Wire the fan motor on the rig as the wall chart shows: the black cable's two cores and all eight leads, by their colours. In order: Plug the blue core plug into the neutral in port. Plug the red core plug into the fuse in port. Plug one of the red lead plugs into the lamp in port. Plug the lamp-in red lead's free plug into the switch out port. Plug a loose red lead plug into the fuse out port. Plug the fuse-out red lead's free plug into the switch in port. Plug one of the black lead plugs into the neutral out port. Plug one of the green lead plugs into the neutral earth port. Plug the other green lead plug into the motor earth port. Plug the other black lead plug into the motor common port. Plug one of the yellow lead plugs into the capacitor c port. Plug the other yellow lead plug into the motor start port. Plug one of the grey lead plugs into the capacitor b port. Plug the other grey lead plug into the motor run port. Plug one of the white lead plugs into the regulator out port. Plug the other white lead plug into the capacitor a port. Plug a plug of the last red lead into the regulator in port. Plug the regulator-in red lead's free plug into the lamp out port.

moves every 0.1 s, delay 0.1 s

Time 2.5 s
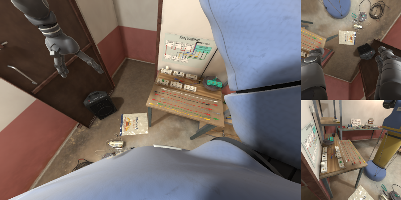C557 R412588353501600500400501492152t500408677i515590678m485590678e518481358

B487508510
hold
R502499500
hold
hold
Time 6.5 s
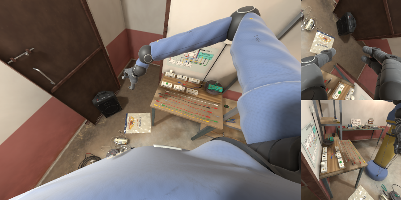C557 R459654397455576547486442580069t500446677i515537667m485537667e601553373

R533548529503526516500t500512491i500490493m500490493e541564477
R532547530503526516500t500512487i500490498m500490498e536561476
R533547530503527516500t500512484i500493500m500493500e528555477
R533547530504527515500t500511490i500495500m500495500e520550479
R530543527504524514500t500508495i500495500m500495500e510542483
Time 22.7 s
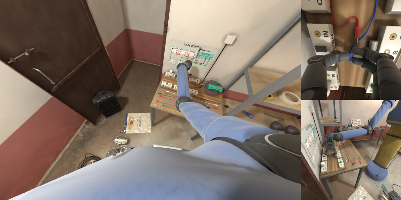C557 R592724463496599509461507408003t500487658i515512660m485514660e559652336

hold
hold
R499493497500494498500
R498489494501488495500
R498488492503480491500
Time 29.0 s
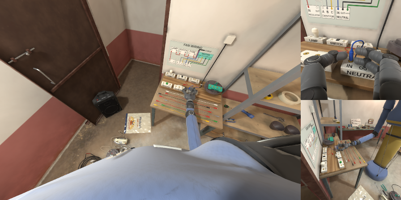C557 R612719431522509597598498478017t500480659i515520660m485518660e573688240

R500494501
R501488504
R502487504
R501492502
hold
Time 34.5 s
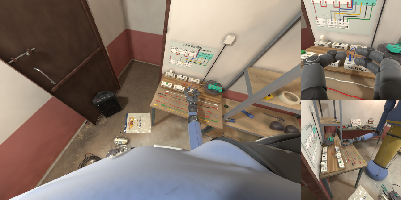C557 R607702412522515596597503477021t500478659i515521660m485521660e569687220

R495479506482509523500e481505528
R496483511482511524500e481505542
R497486517482512524500
R497489521482513523500
R498492525482515522500
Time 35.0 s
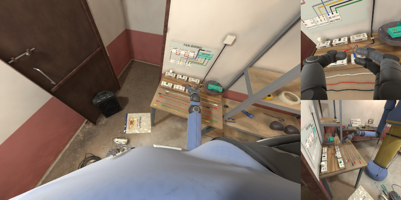C557 R606694417524552582583532455021t500478659i515521660m485521660e559689243

R498495527482516521500e495495577
R498499529482517520500e515490576
R499502531482518520500e530485575
R500505532482519519500
R501508531482519518500
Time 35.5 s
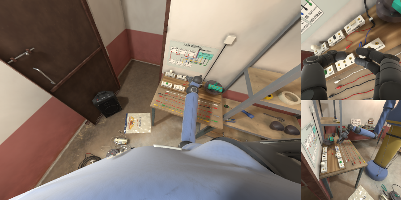C557 R606695429519579558554541426021t500478659i515521660m485521660e562686272

R501511530482520516500
R500514529482521515500
R501517527482521514500
R500521524482521514500
R500525521482522513500
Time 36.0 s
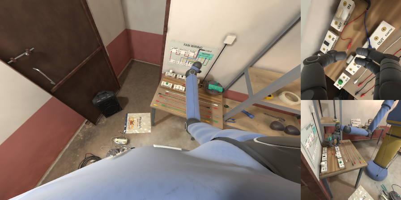C557 R606705446506598521507521402021t500478659i515521660m485521660e575668313

R501527517482522511500
R501527512485517508500
R501524507490512505500
R499519501495506502500
R499513499499502500500
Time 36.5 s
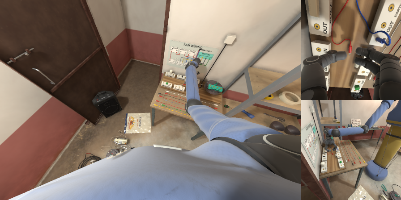C557 R606719452492600496476494403021t500478659i515521660m485521660e574653332

R499506499
hold
hold
R499498499500500500500
hold
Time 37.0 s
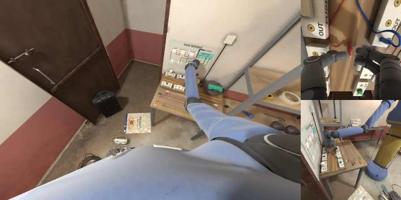C557 R606723453491599495474493404021t500478659i515521660m485521660e573652334

hold
R500499498501500500500m500499500
R499506499504499499500t500501499i500499500m500499499
R498513501507497498500t500504498i500497499m500496498
R497515501t500501500i500499500m500499500
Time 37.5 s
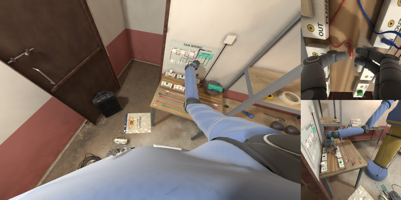C557 R606726453492600500476498403019t500479658i515520660m485520659e570654332

R499511500t500504498i500497499m500496499
R500508499t500499501i500500501m500501501
R499507498
R499503499
Rm500502501
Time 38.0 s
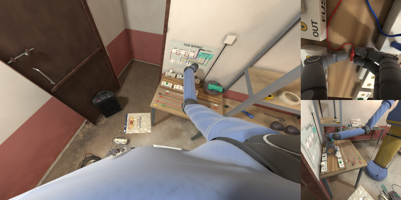C557 R606731453493600501477499403017t500479658i515520660m485518659e569654333

R499499498
Rm500503501
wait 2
Rt500505500i500495500m500497501
Rm500496501
Rt500505500i500495500m500501501
Rt500504500i500495500
Rt500503500i500495500
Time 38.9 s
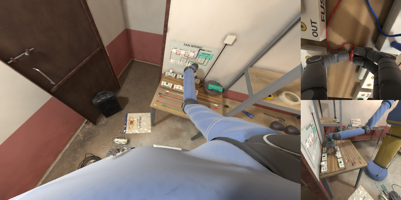C557 R606731453493600501477499403008t500484658i515515660m485516660e569654333

Rt500503500i500495500
Rt500504500i500499500m500502500
Rt500501499i500498499m500498499
Rt500502498i500497498m500496499
hold
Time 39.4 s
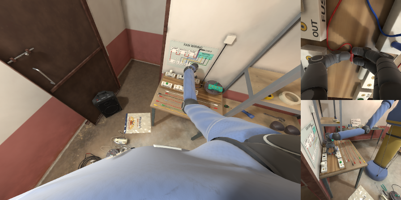C557 R606731453493600501477499403005t500487659i515512661m485517659e569654332

R499497499
R499495499
R500492499
R500490499
R500487499t500504498i500496498
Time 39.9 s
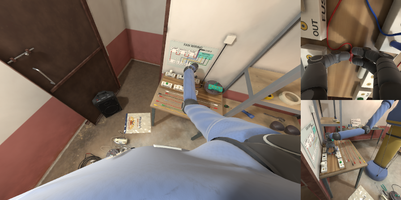C557 R606730453493600501477500403004t500487658i515511660m485514659e569655332

R499485498
R499487499i500495498m500497499
Rt500505497i500494497e502499501
R500497499
Rt500506496i500493497m500496498
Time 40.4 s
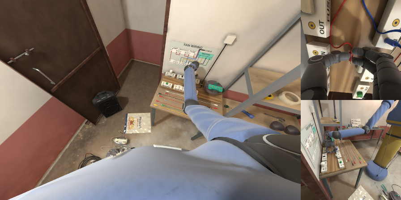C557 R606725453493600501477499403003t500487658i515511660m485514659e571656330

R500497499501500500500
hold
hold
R505489501503497499500
R510481502507493497500
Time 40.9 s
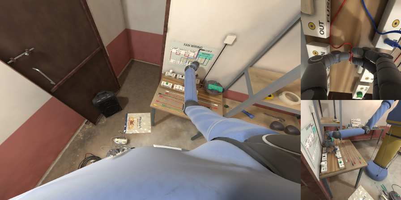C557 R606725453493600502477500403003t500487658i515511661m485514659e570656330

R515478502512487494500
R516480502516482490500
R518482503518480487500
R518484504519480486500
R519486504518480485500
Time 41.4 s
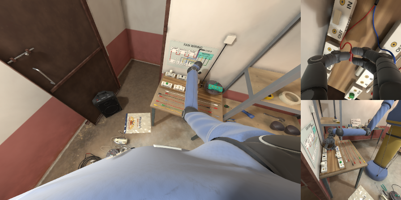C557 R616715456505596526507526404003t500487659i515511661m485514659e567667316

R520488504518481483500
R521491505518482481500
R521493504517483479500
R521495504517484478500e507516468
R521496504516485477500
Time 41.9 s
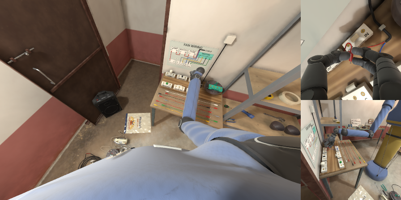C557 R628709459521580557548542423003t500487659i515511661m485514659e565676300

R521499504516486476500
R520500504516487475500
R518502503515489474500
R517502503514491473500
R515505503514492473500e530501481
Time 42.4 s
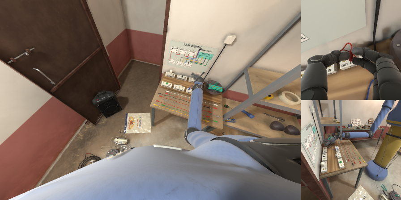C557 R638709463535549580580529447003t500487659i515511661m485514659e576681284

R514506502513493473500e529499487
R512506501512495475500
R509506501510497479500
R507507501506498488500
R505508501
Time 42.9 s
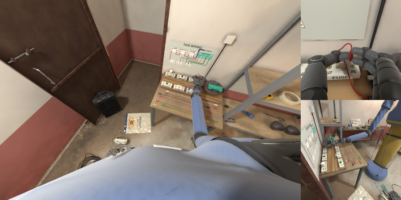C557 R645711465541517589591501458003t500487659i515511661m485514659e586680281

R504505500
hold
hold
hold
hold
R498500498
